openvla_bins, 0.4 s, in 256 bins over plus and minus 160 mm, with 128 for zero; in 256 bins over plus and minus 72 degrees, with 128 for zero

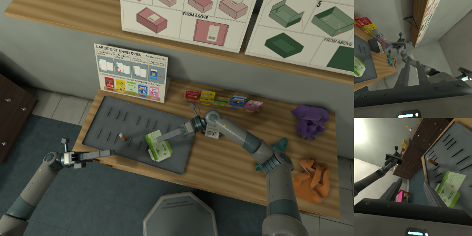R -72 95 936, -90 38 19, 19 -4 98, 76. L -281 146 825, 98 -17 -12, -15 -17 -97, 24. Base. Camera 1131, 1 -36 -93

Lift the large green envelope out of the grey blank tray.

107 128 188 140 176 117 221 128 128 128 128 128 128 48 128 128 128
